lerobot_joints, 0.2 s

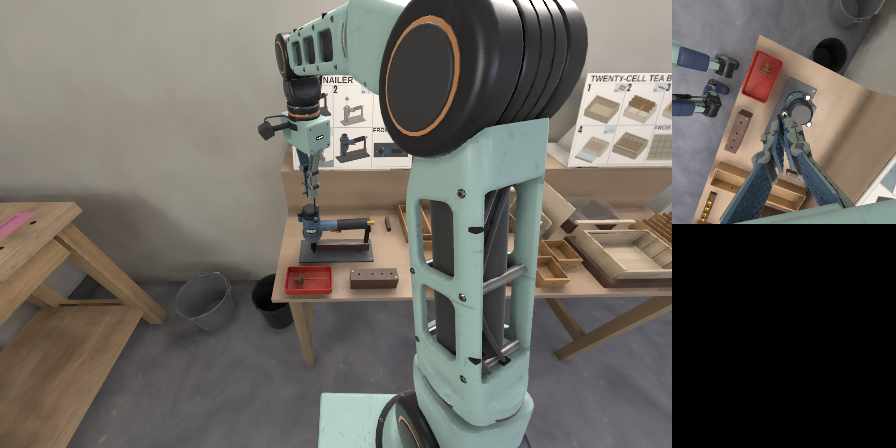R joints -16 22 11 81 -4 79 75, 496 207 1111, -1 0 -100, 75 67 -1, 3. Torso joints 333. Base. Camera 2 136 1473, 72 1 -70, 2 -100 0
{"j1.pos": -16.3, "j2.pos": 21.6, "j3.pos": 10.5, "j4.pos": 80.6, "j5.pos": -3.9, "j6.pos": 78.6, "j7.pos": 75.2, "grip.pos": 2, "t1.pos": 332.7, "forward.pos": 0.0, "left.pos": 0.0, "turn_left.pos": 0.0}

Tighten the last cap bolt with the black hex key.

{"j1.pos": -12.8, "j2.pos": 21.7, "j3.pos": 15.2, "j4.pos": 80.9, "j5.pos": -5.8, "j6.pos": 78.9, "j7.pos": 46.9, "grip.pos": 0, "t1.pos": 332.7, "forward.pos": 0.0, "left.pos": 0.1, "turn_left.pos": 0.0}
